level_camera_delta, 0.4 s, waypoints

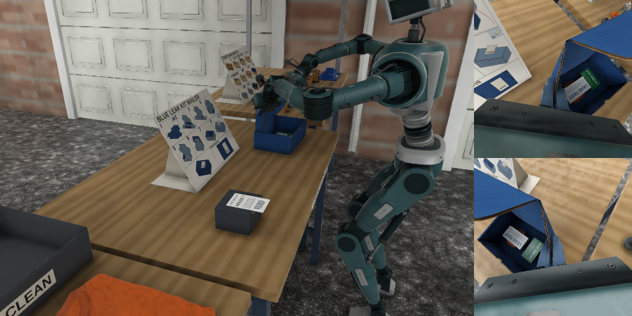R 215 484 1773, -65 73 -22, -33 0 94, 3. L 93 485 1509, -24 73 64, 93 0 36, 3. Base. Camera 666, 0 42 91, 100 1 0

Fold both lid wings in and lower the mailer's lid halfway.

R503502481500543500502 L516502510500457500502 B500500500
